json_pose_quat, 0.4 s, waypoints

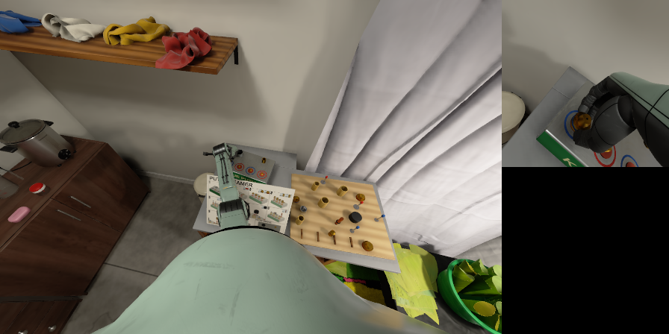R 788 106 880, 1 1 -100, 96 -28 0, 31, tips 19 30 149, 31 81 150, 8 79 149, -13 50 71. Base. Camera 103 29 1727, 60 -6 -80, -7 -100 2
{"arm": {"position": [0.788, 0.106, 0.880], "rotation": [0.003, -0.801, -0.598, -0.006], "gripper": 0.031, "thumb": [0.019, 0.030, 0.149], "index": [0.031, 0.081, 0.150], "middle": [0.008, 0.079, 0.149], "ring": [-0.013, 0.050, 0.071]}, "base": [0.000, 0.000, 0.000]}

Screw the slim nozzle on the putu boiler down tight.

{"arm": {"position": [0.791, 0.108, 0.880], "rotation": [-0.003, -0.909, -0.417, -0.002], "gripper": 0.016, "thumb": [0.022, 0.047, 0.145], "index": [0.030, 0.074, 0.148], "middle": [0.007, 0.074, 0.147], "ring": [-0.013, 0.050, 0.068]}}
